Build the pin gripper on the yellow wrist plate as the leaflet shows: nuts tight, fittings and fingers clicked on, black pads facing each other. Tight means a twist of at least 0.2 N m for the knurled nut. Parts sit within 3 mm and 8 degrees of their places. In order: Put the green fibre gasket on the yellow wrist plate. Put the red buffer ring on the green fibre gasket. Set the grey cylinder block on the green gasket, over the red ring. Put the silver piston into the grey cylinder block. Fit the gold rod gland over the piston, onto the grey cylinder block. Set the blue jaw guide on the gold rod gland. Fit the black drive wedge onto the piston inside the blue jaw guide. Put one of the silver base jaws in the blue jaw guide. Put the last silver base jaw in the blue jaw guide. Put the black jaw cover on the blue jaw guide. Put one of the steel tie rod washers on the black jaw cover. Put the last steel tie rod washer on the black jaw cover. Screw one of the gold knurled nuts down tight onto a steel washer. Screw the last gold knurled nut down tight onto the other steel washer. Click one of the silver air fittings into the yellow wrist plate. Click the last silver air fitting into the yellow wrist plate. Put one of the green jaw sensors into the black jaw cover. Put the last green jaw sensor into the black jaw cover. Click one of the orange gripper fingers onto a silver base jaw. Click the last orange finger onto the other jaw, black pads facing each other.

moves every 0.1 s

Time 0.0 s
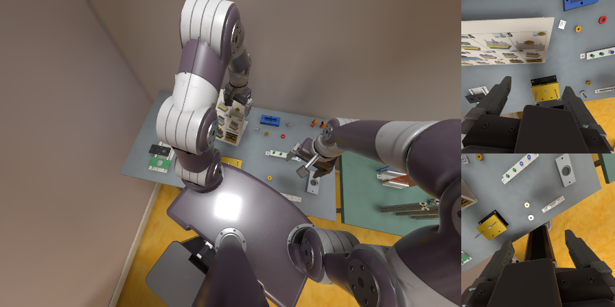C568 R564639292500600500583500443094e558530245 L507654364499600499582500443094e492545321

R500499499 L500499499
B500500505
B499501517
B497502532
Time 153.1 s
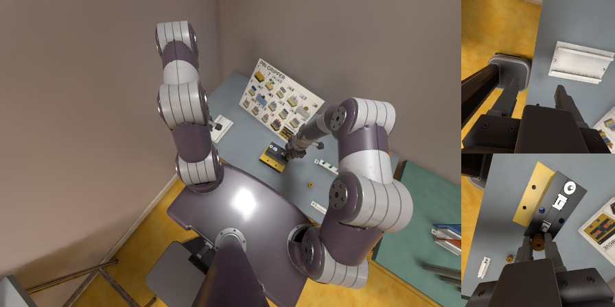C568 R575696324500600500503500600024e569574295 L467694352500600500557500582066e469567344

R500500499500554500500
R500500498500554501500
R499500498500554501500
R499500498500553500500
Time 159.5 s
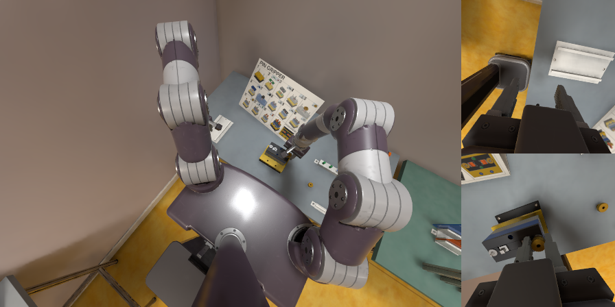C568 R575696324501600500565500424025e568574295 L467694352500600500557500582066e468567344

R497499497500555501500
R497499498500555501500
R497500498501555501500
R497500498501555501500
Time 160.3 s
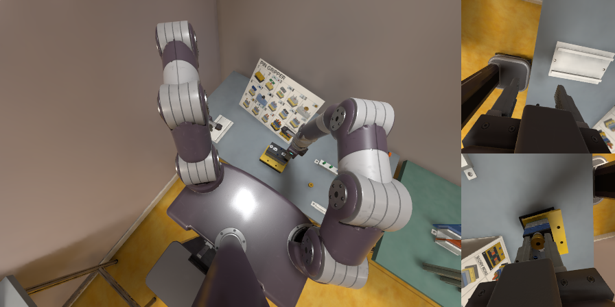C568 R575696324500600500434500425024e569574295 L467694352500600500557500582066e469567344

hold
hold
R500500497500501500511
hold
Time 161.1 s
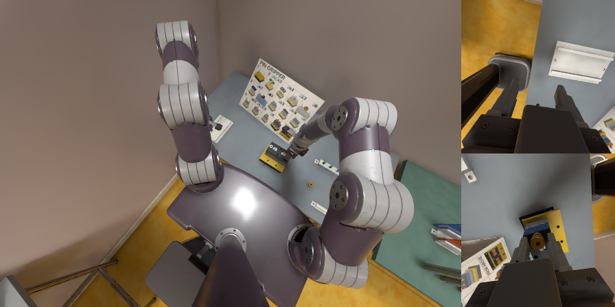C568 R575694324500600501433500426035e569573295 L467694352500600500557500582066e469567344

R506478493500490500505
R512487488500473500500
R517498484500460499500
R522508480500454499500
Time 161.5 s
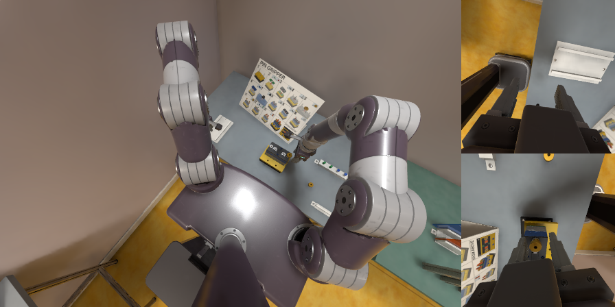C568 R581690319500600501473501404040e572568291 L468694352500600500557500582066e469567345

R524515478500450500500
R524521478499449500500
R524524478500449499500
R524524478501450499500
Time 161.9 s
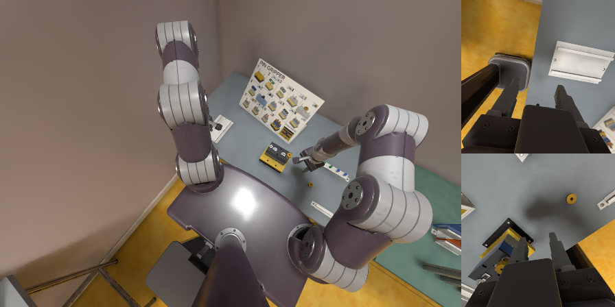C568 R592700309499600500548501412040e582574290 L467694352500600500557500582066e469567344

R524524478500449499500
R524525478500449499500
R524525478500449499500
R525525478500449499500
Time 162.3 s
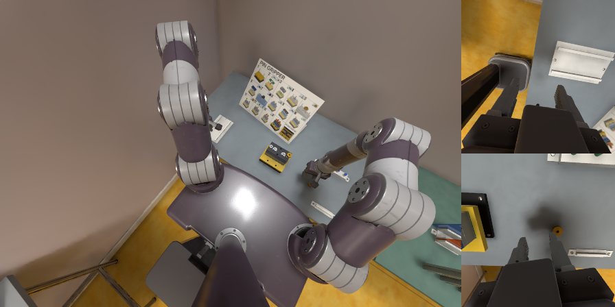C568 R602711300500600500596500473040e593583288 L467694352500600500557500582066e469567345

R523523479501453500500e522523488 Le500500501
R520520482501458500500e517521485 Le500500502
R514514487501470499500
R506506493500486499500
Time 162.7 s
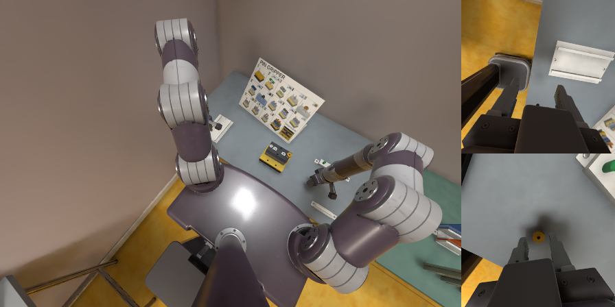C568 R609718293499600500597501526040e600591284 L467693352500600500557500582066e468566345

hold
R500499499
hold
hold
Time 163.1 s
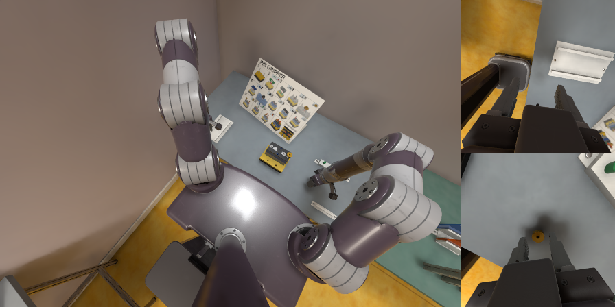C568 R610718293500600500596500527040e601591284 L467693352500600500557500582066e469566345

hold
hold
R501500499
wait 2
R500499499
hold
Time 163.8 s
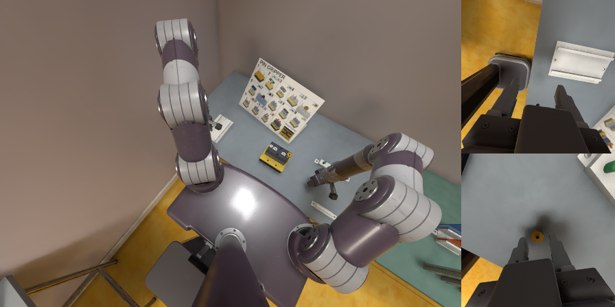C568 R610718293500600500596500527040e601592284 L467693352500600500557500582066e469566345

R500500499500499500500
R500503499500491500500
R499506498500484500500
R499510498501488500500
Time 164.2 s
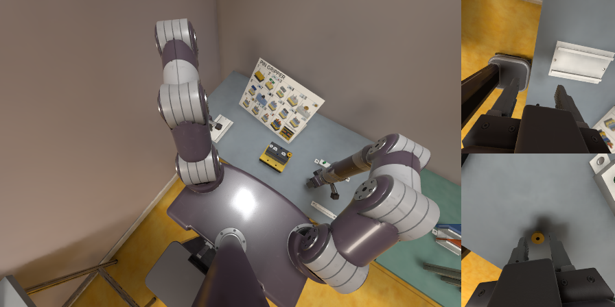C568 R610721293500600500591500541040e601593284 L467693352500600500557500582066e469566345

R500513499501495500500
R500511499
R500507499500500500460
R500504498
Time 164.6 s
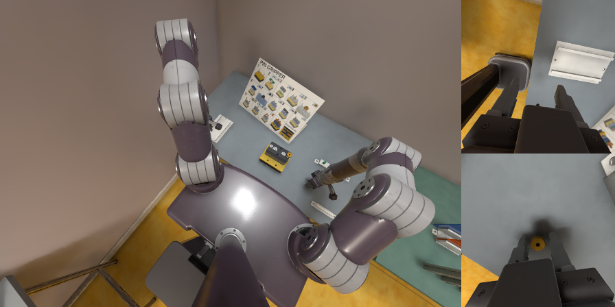C568 R609725293500600500590500543027e601598284 L467693352500600500557500582066e469566345

hold
R500499499
hold
hold
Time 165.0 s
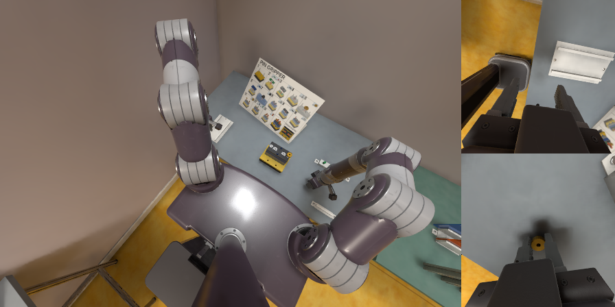C568 R610725293500600500590500543025e601598284 L467693352500600500557500582066e469566345

R493484504500492500500
R485467511500482500500
R474457519500468500500
R464452527500455500500
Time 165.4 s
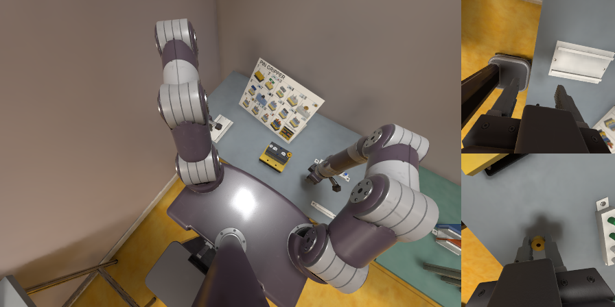C568 R601711300501600500569499573025e594587287 L467693352500600500557500583066e468566345

R459450531500449501500
R458451532499448501500
R458455531499448501500
R459463530500449501500
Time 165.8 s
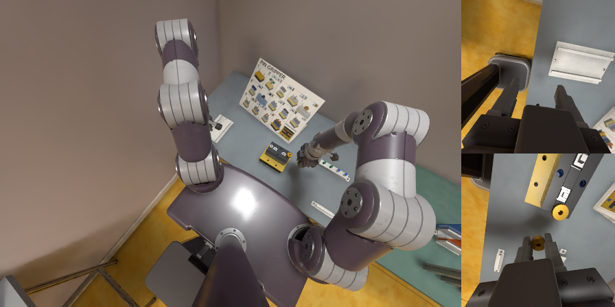C568 R584690315501600500496500600025e577569289 L467693352500600500557500583066e469566345

R459477532500448501500
R458490533500446501500
R457500534500445501500
R458505533500445501500
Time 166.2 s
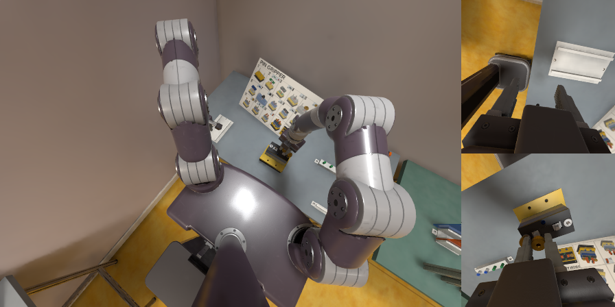C568 R566687330501600499424501565025e563568293 L467693352500600500557500582066e469566345

R463507529501452501500
R470506523501462501500
R482503512501478501500
R494500503501492501500
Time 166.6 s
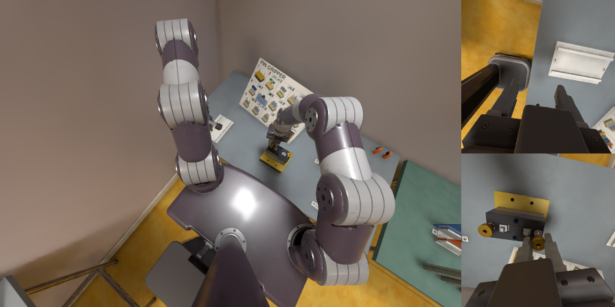C568 R555690338500600500403500524025e555574297 L468693352500600500557500583066e469566344

hold
hold
hold
hold
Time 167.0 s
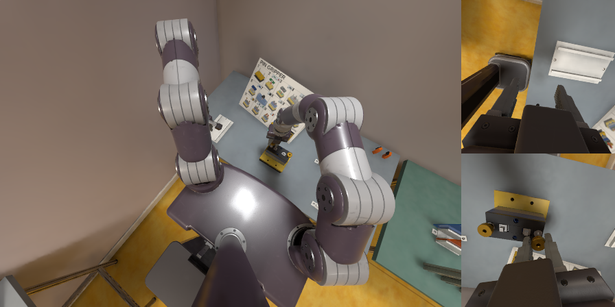C568 R555690338500600500403500523025e555575297 L468693352500600500557500582066e469566345

R500503499
R501506500
R501506500
R500505499
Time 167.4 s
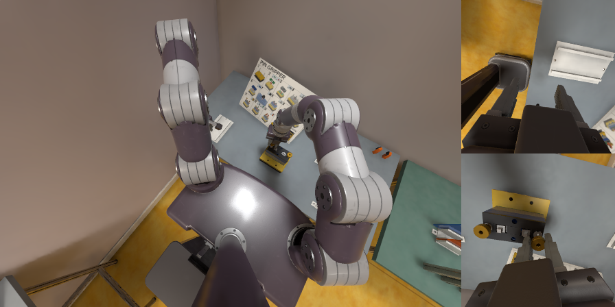C568 R555692339500600500403500523025e555577298 L468693352500600500557500582066e469566345

R500506498
R500506499
hold
R500501499
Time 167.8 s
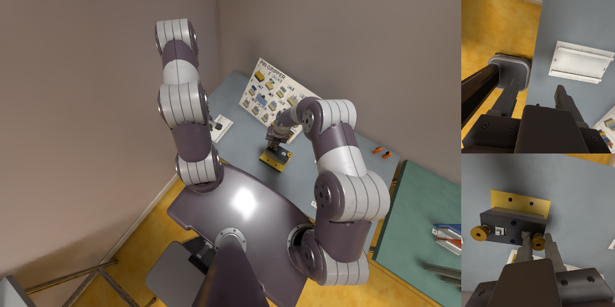C568 R555694339500600500403500523025e555578299 L467693352500600500557500582066e469566345

hold
hold
R500501499500525500500
R500501499500550500500
R500501498500557500500
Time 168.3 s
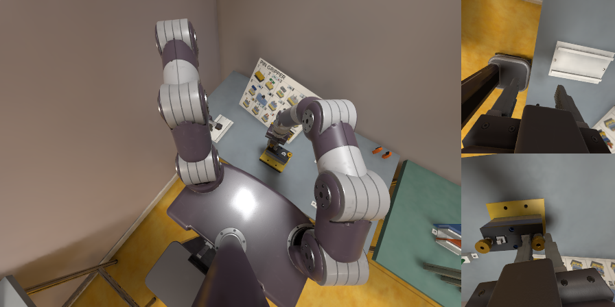C568 R555694339500600500418500558025e555578299 L468693352500600500557500582066e469566345

R500501498500557500500
R500501498500558500500
R500501498500558500500
R500501498500559500500
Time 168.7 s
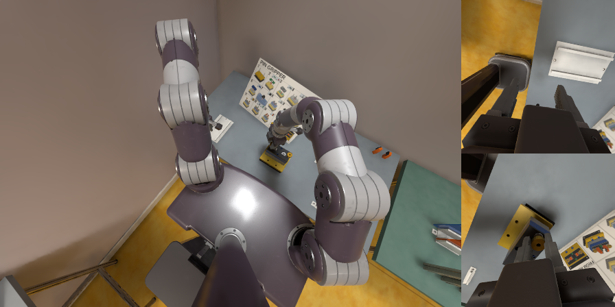C568 R555694339500600500493500600025e555578299 L468693352500600500557500582066e469566345

R500501498500558500500
R500501498500557500500
R500501497500558501500
R500501497500558501500
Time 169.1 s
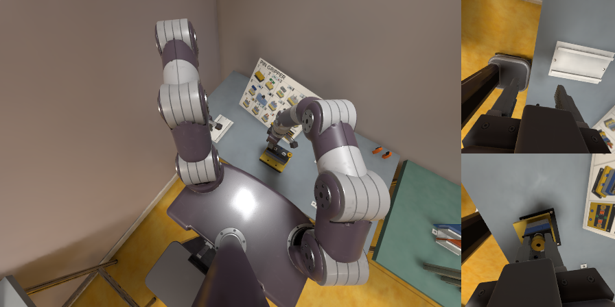C568 R555694339500600500573500569025e555578299 L468693352500600500557500582066e469566345

R500501497500558500500
R500501497500558500500
R500501497500558501500
R499501497500559501500
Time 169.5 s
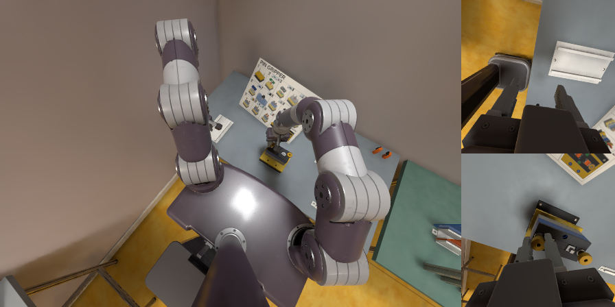C568 R555694339500600500599500487025e555578299 L468693352500600500557500582066e469566345

R499501497500559501500
R499501497500558501500
R499501497500558501500
R499501497500558501500
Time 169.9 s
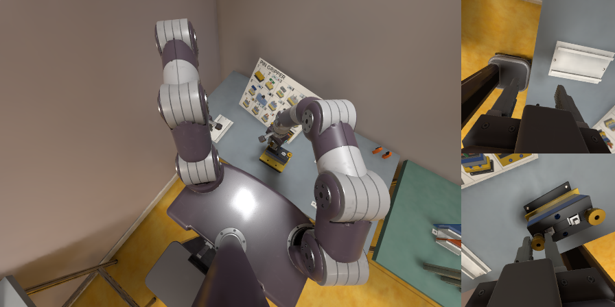C568 R555694339501600500552500415025e555578299 L467693352500600500557500582066e469566345

R499501497500558501500
R499501498500557501500
R499501498501558501500
R499501498501558501500
